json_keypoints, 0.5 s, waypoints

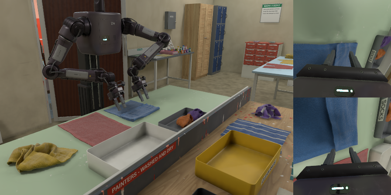R 352 -123 62, 53 0 -85, 85 0 53, 45. L 351 107 61, 52 0 -85, 85 -1 52, 46. Base. Camera 1298 -1048 562, -60 74 -31, 78 63 0
{"right": {"points": [288.8, -122.2, 163.9, 324.4, -122.4, 44.7, 380.0, -122.7, 79.3]}, "left": {"points": [288.2, 107.3, 163.0, 378.8, 107.0, 77.7, 322.6, 107.4, 43.5]}, "base": [0.0, 0.0, 0.000]}

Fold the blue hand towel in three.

{"right": {"points": [211.9, -119.5, 171.6, 198.2, -119.7, 48.0, 262.9, -120.3, 58.2]}, "left": {"points": [208.5, 111.0, 171.6, 259.4, 111.0, 58.1, 194.3, 111.6, 48.0]}, "base": [0.0, -0.1, 0.000]}
